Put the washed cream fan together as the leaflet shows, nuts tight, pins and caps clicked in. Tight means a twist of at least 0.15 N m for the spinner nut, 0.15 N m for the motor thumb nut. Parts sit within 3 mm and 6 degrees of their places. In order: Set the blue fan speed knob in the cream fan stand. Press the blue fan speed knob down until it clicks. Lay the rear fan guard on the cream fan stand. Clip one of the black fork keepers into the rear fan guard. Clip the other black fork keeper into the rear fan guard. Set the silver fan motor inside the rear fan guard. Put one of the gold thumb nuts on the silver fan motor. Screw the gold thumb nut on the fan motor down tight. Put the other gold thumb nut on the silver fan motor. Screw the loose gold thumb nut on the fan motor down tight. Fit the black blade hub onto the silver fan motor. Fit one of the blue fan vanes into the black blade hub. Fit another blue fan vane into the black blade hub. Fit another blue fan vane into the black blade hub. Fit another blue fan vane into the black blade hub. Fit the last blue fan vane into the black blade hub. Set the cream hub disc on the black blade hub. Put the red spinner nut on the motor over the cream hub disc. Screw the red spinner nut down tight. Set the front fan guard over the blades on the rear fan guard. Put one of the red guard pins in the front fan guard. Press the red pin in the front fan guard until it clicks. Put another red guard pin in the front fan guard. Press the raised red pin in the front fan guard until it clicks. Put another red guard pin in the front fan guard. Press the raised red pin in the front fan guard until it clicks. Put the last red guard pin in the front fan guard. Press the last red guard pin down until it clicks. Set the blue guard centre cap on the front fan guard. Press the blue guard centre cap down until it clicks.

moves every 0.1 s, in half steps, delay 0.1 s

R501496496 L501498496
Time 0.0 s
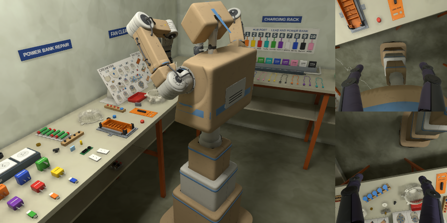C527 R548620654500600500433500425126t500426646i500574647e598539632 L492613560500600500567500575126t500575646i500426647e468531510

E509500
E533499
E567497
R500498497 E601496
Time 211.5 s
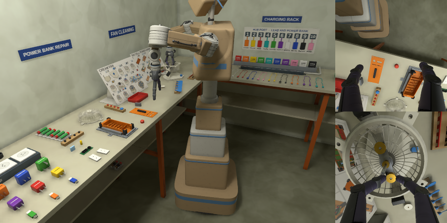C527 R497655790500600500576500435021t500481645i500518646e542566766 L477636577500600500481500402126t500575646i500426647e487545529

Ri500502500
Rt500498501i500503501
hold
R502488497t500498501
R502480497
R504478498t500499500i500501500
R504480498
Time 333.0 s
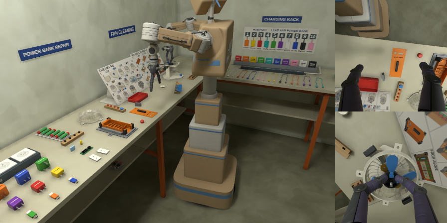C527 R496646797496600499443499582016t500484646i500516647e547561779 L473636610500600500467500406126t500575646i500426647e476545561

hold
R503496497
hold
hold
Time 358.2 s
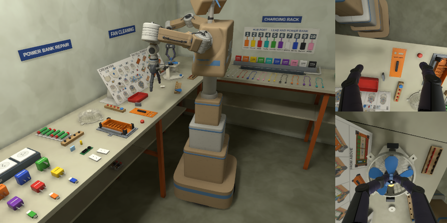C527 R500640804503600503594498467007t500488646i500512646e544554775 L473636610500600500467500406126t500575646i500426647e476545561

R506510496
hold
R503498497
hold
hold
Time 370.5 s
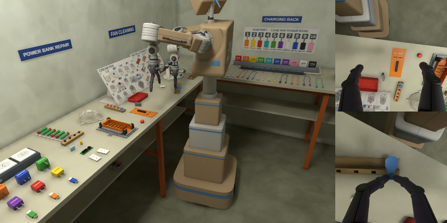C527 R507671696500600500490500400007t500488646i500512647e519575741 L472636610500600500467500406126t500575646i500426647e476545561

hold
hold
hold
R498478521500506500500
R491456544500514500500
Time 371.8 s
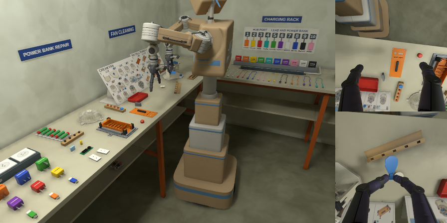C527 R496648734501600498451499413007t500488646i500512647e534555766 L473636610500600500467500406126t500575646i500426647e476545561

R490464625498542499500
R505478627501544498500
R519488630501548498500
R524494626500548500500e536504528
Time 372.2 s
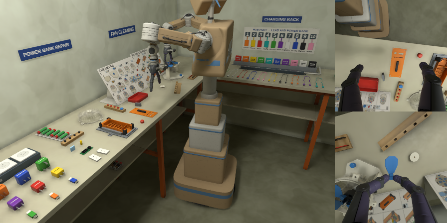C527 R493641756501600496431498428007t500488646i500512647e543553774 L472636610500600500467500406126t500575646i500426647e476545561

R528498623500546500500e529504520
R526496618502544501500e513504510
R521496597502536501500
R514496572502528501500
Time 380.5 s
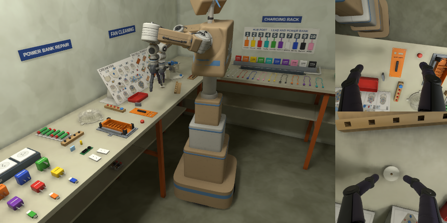C527 R480674729501600500480500402056t500463646i500536647e521574746 L472636610500600500467500406126t500575646i500426647e476545561

R504516501
hold
hold
Rt500505500i500495500
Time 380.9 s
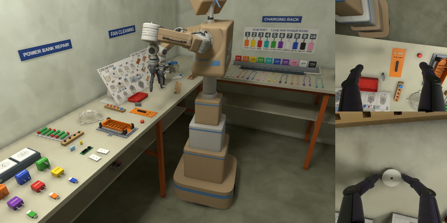C527 R479681729501600500480500402056t500463646i500536647e520577745 L472636610500600500467500406126t500575646i500426647e476545561

hold
Rt500505500i500495500
Rt500506500i500494500
Rt500506500i500494500
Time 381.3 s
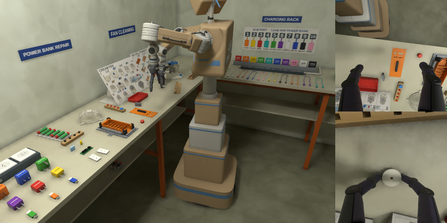C527 R479681729500600500480500402047t500468646i500532647e520577745 L472636610500600500467500406126t500575646i500426647e476545561

Rt500505499i500494499
Rt500508498i500488497
Rt500511496i500482494
R503498499
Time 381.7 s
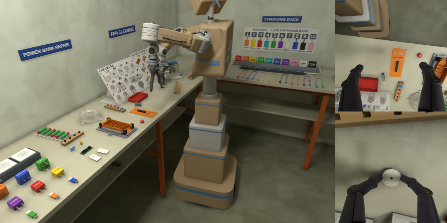C527 R479681729500600500480500402039t500472646i500528647e520577745 L472636610500600500467500406126t500575646i500426647e476545561

Rt500512497i500482495
hold
Ri500483496
hold
hold
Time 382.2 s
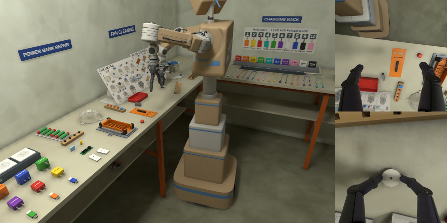C527 R479681729500600500480500402038t500472646i500527646e520577745 L472636610500600500467500406126t500575646i500426647e476545561

R504494501
R504482501
R504468501
R504462501
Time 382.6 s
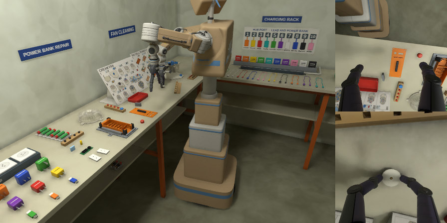C527 R479680729500600500480500402038t500473646i500527647e520577745 L472636610500600500467500406126t500575646i500426647e476545561

R502464501
R503478499
R504490501
hold
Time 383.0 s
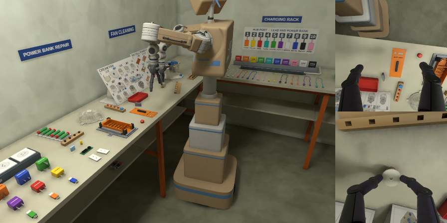C527 R479674729500600500480500402038t500473646i500527647e521572747 L473636610500600500467500406126t500575646i500426647e476545561

hold
R509478521500508500500e506482513
R514456546500516500500e518466535
R518434572500524500500e526454554
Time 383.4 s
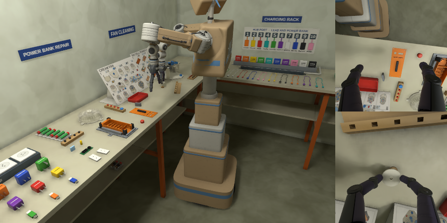C527 R480671732500600500476500403038t500473646i500527647e521571749 L472636610500600500467500406126t500575646i500426647e476545561

R524422585500528500500
R525414594500530500500
R524414596500532500500
R525414594500532500500
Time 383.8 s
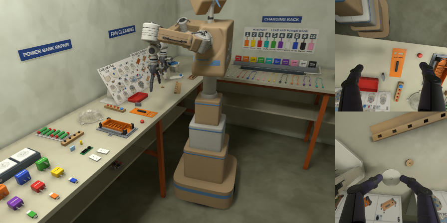C527 R484655750499600500457500410038t500473646i500527647e529560762 L473636610500600500467500406126t500575646i500426647e476545561

R525414594499532497500
R524418600501534498500
R525432603501536498500
R530454613500538500500e524484516
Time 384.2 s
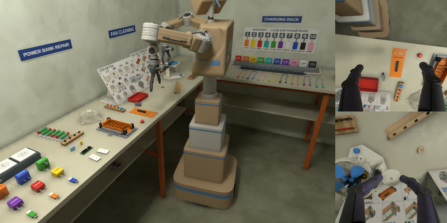C527 R488640767500600500439500421038t500473646i500527647e539551771 L473636610500600500467500406126t500575646i500426647e476545561

R531480620500540500500e511498509
R530500622502540501500
R528512617503540499500
R521524586503530499500
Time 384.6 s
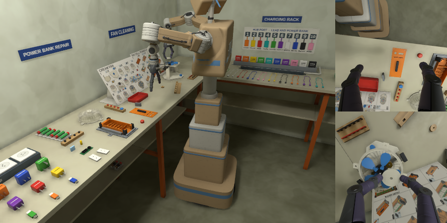C527 R495635795499600499417499444038t500473646i500527647e544550775 L473636610500600500467500406126t500575646i500426647e476545561

R514528551502518501500
R508520523
hold
hold
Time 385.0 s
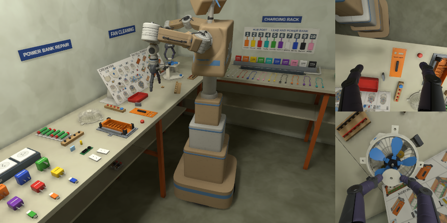C527 R497640806499600499411499454038t500473646i500527647e540557773 L473636610500600500467500406126t500575646i500426647e476545561

R502498494503500499500
hold
hold
hold
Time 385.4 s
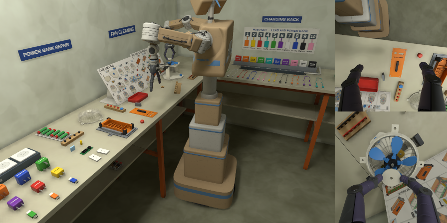C527 R497640806500600500411500454038t500473646i500527647e540557773 L473636610500600500467500406126t500575646i500426647e476545561

hold
R505496493
R506496490
hold
hold
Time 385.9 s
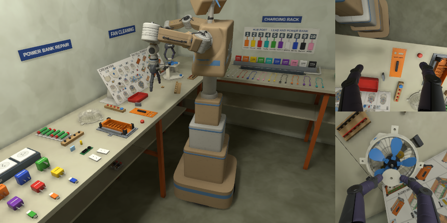C527 R497640805500600500411500454038t500473646i500527647e541557773 L473636610500600500467500406126t500575646i500426647e476545561

hold
R509500482
R516502470
R518502471499500502500
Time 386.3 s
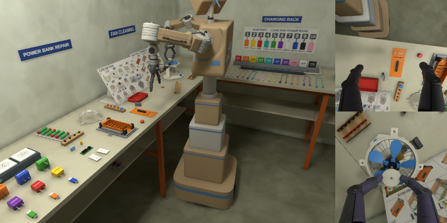C527 R497640803500600500411500454038t500473646i500527647e542556774 L472636610500600500467500406126t500575646i500426647e476545561

R514504476
R509502484
hold
hold
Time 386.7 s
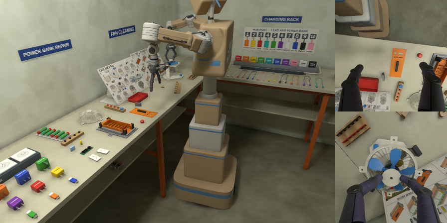C527 R499641799499600500411499454038t500473646i500527647e548555778 L473636610500600500467500406126t500575646i500426647e476545561

R503498497
hold
hold
R503496499
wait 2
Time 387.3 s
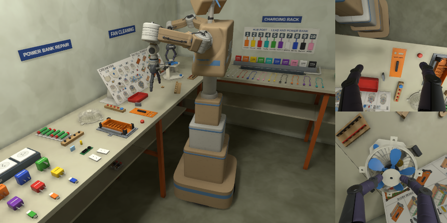C527 R499642799499600500411499454038t500473646i500527647e548555778 L473636610500600500467500406126t500575646i500426647e476545561

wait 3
R503498497
R503500497
hold
R501500496
R501502496
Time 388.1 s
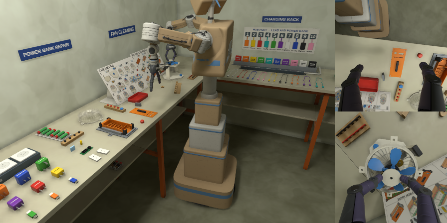C527 R499642800499600500411499454038t500473646i500527647e548556778 L473636610500600500467500406126t500575646i500426647e476545561

R503504497
R503506497
R503506497
R503506497
